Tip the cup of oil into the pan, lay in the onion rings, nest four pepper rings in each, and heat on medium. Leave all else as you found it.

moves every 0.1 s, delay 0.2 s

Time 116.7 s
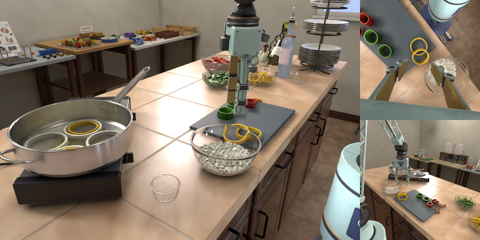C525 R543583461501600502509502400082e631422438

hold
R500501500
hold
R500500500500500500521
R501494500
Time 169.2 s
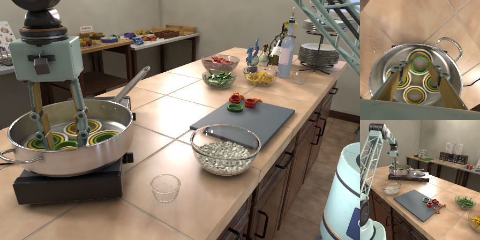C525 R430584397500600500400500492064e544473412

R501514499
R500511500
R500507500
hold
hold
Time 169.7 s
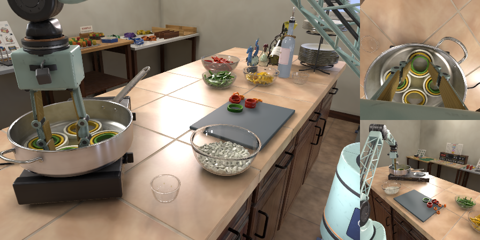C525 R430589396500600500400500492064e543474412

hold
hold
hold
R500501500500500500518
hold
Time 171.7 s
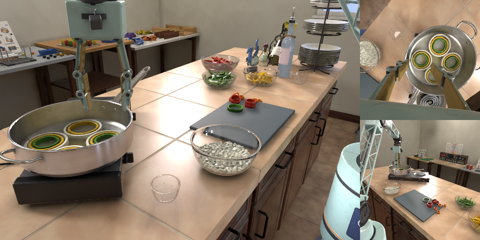C525 R456566422498600499400498496082e571448426

R541505542501502498500
R542507541501503498500
R541507541501503498500
R541508542501503498500
R541507542501503498500
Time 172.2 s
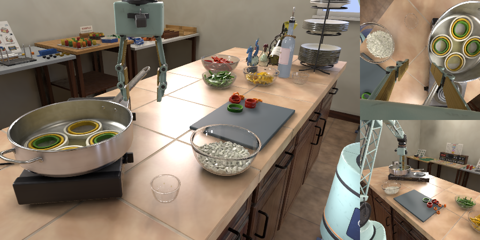C525 R477569443498600499400498501082e587438435

R541507542502503498500
R541507542502503498500
R541507541
R542507542501502498500
R541507542501503498500
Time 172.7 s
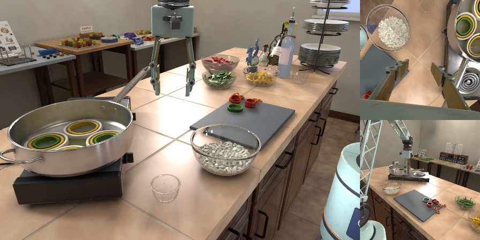C525 R498573465498600499400498506082e601432443

R541508542502503498500
R541508542502503498500
R541509541502503498500
R541510542501503498500
R541511541502503498500
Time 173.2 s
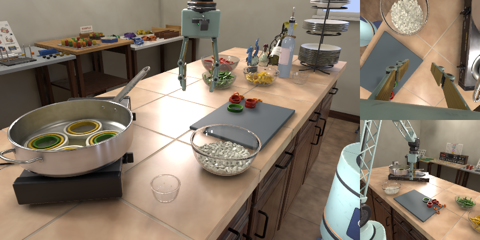C525 R517576484498600499401499510082e611429448

R540512542502503499500
R540515541502503498500
R540516541
R539519539502502498500
R538522539
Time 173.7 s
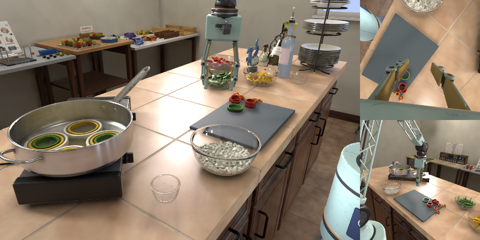C525 R540583507499600498401499515082e620427457

R535527537502502498500
R532529533
R524527525
R514522515
R505514506
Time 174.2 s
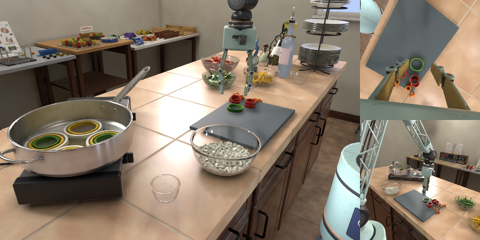C525 R556595523499600498402499518082e621429466

hold
hold
hold
R500506501
R501513501
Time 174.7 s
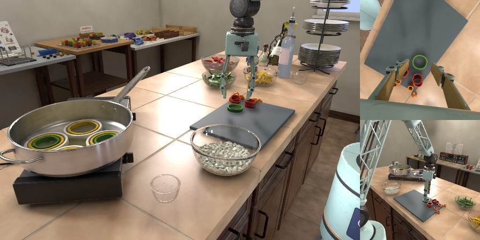C525 R559600525500600500402500518082e619431470

R500520501
R500521501
R500519501
R501514500
R501507500
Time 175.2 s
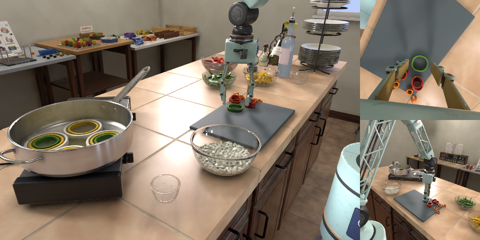C525 R559608526501600500402501518082e614434474

R500502500
hold
hold
R500500500500500500479
hold
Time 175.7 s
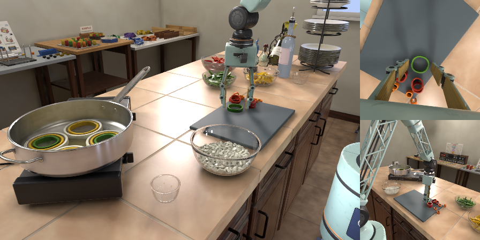C525 R559610526500600500402500518082e614434475

hold
hold
hold
hold
R499499500
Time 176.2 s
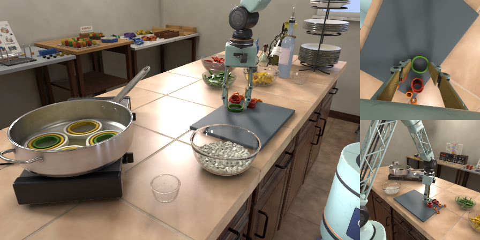C525 R559610526500600500402500518065e614434475

R498492499
R494483496
R484473489
R473468482500499500500
R464467476
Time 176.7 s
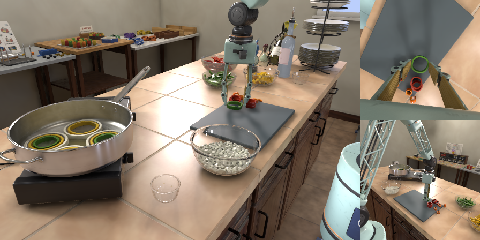C525 R556604524500600500402500518065e616432471

R460471473499498500500
R456475471498497501500
R455476470498497501500
R455478470498497502500
R454480469498497502500
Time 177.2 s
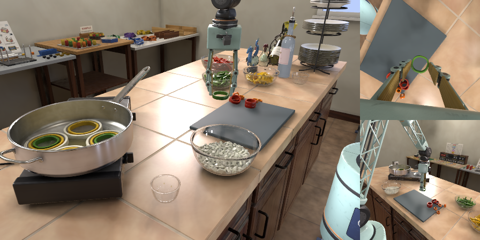C525 R536589510501600501401501514065e613430460

R454481469499497502500
R454481469499497501500
R454482469498497501500
R453483469498497501500
R453484469498497501500
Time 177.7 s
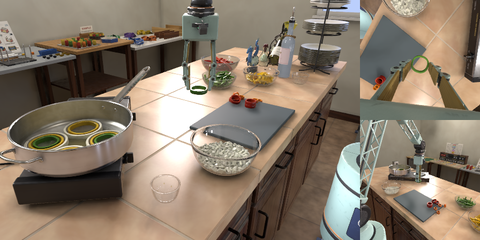C525 R515579496501600502400501510065e607432455

R452484468499497502500
R452485468499497502500
R453485468499496502500
R453486469
R452486469499497501500
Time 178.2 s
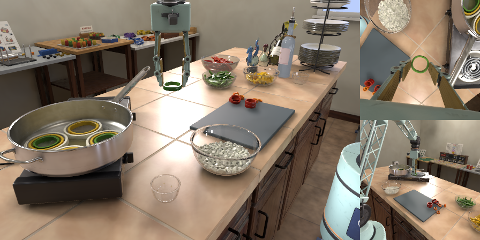C525 R491570480501600501400501504065e595436450

R452486469499497501500
R452486469499497502500
R453487469499497502500
R452488468499496502500
R451492468499496501500
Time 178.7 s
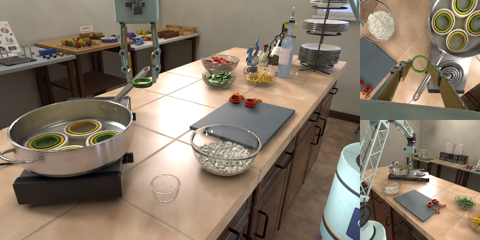C525 R467562464501600501400501499065e579444444

R451495468499497501500
R450502468499497502500
R452511469499497502500
R458526473
R465539478499498502500
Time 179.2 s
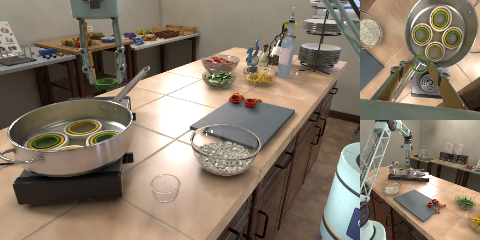C525 R443559448501600501400501493065e560457438

R474547483
R481548488
R488540493
R493528496
R497514498
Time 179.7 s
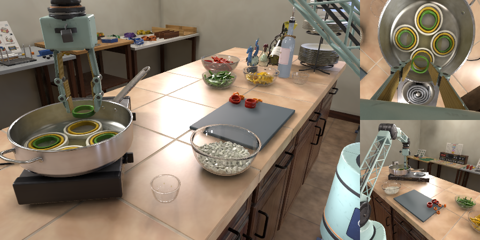C525 R428579438501600500400501491065e544472433

hold
hold
hold
R500507500
R501513500
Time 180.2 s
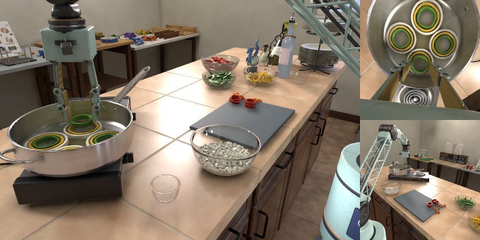C525 R427584437499600500400499491065e543474433

R500516500
R500511500
R500506500
hold
hold
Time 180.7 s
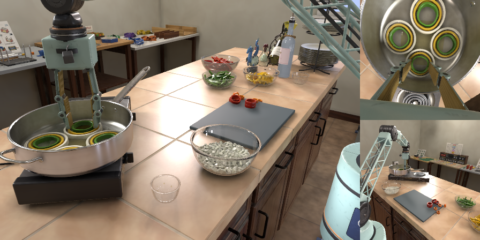C525 R427589437500600500400500491065e542475433

hold
hold
hold
R500501500500500500514
hold
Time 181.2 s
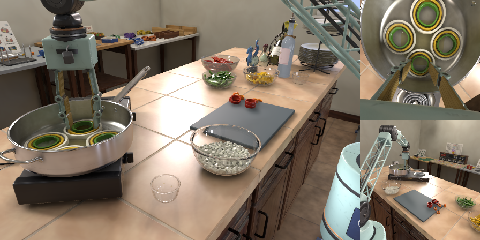C525 R427589437500600500400500491065e541475433

hold
hold
hold
R500493500
R501484500
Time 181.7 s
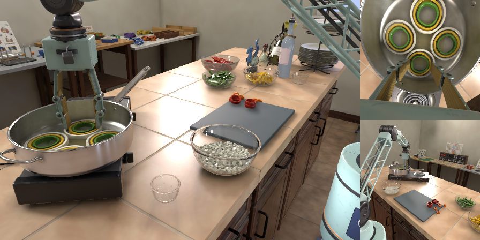C525 R427589437500600500400500491079e541475433

R503469502
R505458504
R512451508
R519452512
R529459519
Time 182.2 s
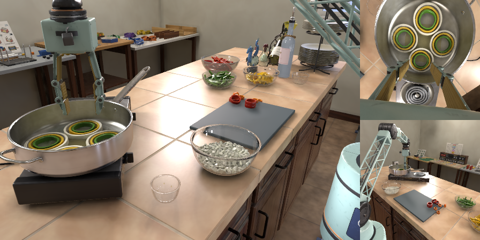C525 R429573439499600500400499491079e547469434

R537469525
R544482529
R546492530
R547502531
R547507531
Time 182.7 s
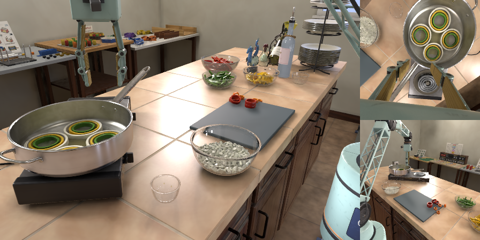C525 R448560451498600500400498491079e565453439

R547511530
R547512530
R547512531
R546512531
R546513530
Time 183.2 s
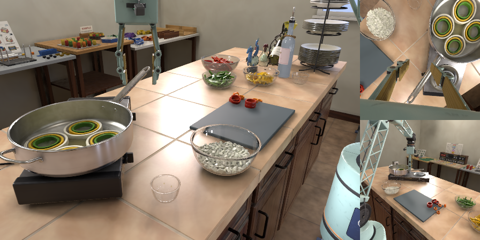C525 R473565467498600499400498491079e583441445

R547513530
R547512531
R546512531
R546513530
R546513530
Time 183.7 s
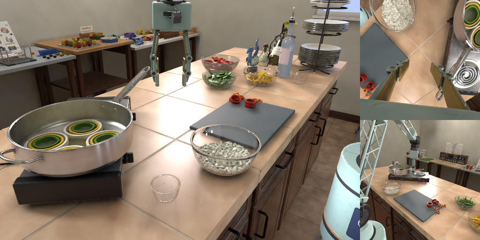C525 R496572482498600499400498491079e598434450

R546512530
R546513531
R547513531
R546513531
R546512530
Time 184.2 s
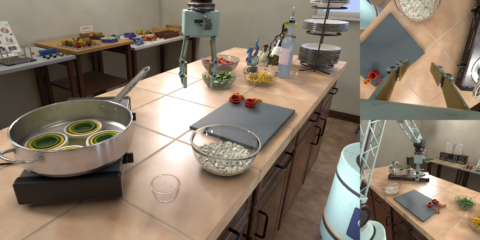C525 R520579498498600499400498491079e611430455

R546513530
R547513531
R547512531
R546512531
R546512531
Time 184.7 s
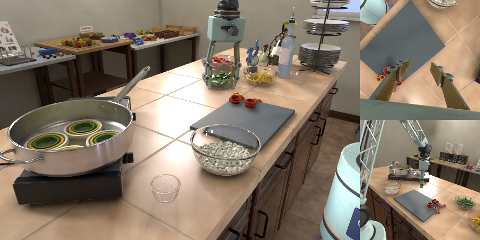C525 R542584512498600499400498491079e619428459

R546512531
R547511531
R545510530
R542510528
R531512521
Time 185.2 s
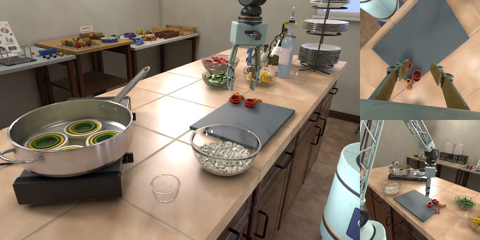C525 R566591527498600498400498491079e628427465

R517515512
R506512504
R501506502
hold
hold
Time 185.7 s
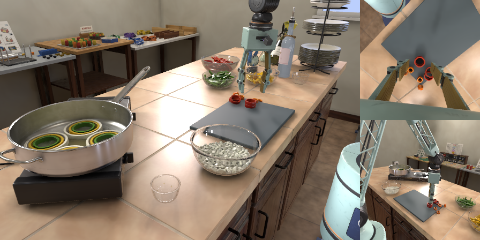C525 R577596535499600499400499491079e630428471

R499506500501500499483
R500513500
R499519500
R500520500
R500517500
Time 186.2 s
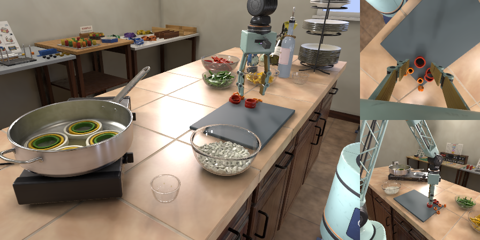C525 R577601535500600500400500491070e627429473

R500513500
R500506500
hold
hold
hold
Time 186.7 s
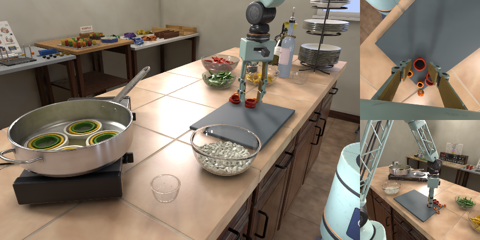C525 R577607535500600500400500491062e625431476

R500500500500500500479
hold
hold
hold
hold
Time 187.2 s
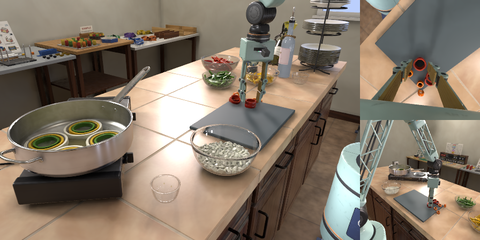C525 R577607535500600500400500491051e625431476

hold
R499496499
R497489497
R490480490
R479475481
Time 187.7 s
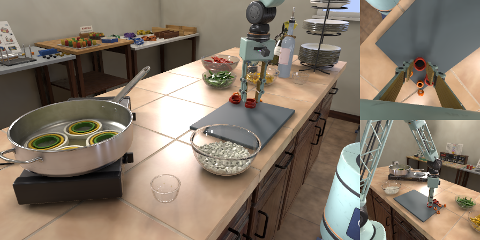C525 R576606534500600500400500491046e625431476

R470476472
R464479466
R461482463
R460485462
R460487462
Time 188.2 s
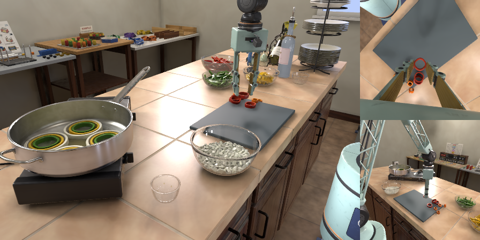C525 R561593520501600503400502491046e625427462

R460488462
R460488462
R459488461
R459488461
R459488462
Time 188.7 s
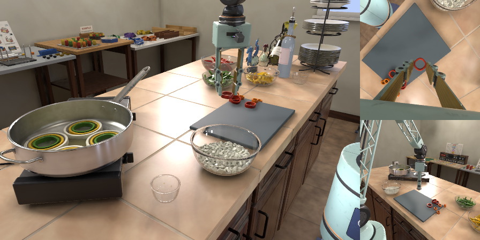C525 R543587503501600502400502491046e621427455

R460489462
R459488462
R459489461
R459488461
R460489462
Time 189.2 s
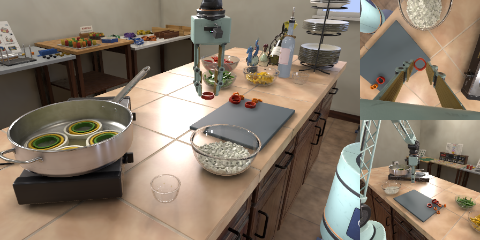C525 R520580481501600502400502491046e611429447

R460488462
R459489462
R459488461
R459489461
R459489461
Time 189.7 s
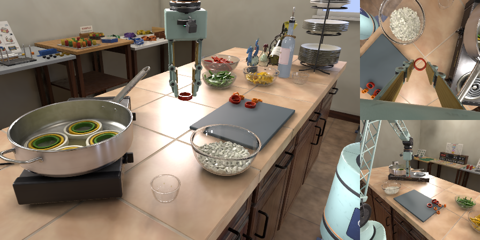C525 R502574464501600502400502491046e603431442

R459489462
R459489462
R459490462
R458491461
R458494461
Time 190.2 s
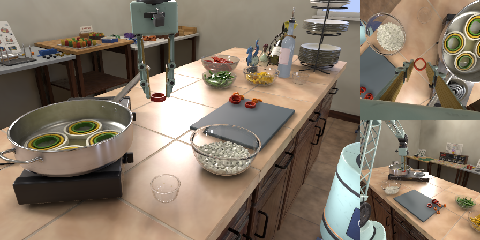C525 R481567444501600501400502491046e590437435

R458496461
R458500461
R458503461
R458509462
R459513462
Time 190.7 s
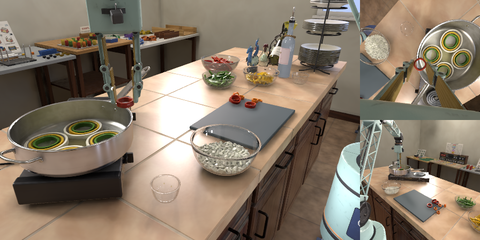C525 R458565422502600501400502491046e570449425

R460520463
R462525465
R464529467
R466531469
R473529476
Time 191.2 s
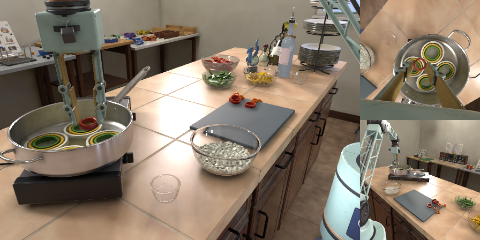C525 R440573406502600501400502491046e555461418

R482525484
R491516492
R496508498
hold
hold
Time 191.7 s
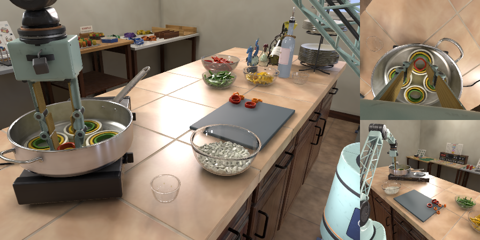C525 R431584396501600501400501491046e544473412

hold
R500506500
R500511500
R500514500500500501500
R500511500
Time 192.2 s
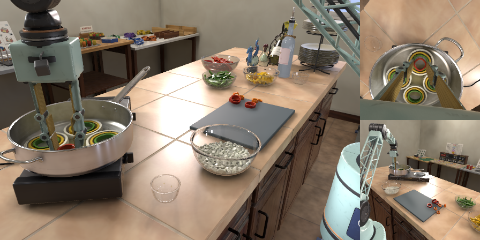C525 R430586397500600500400500491046e544474412

R500506500
hold
hold
hold
hold
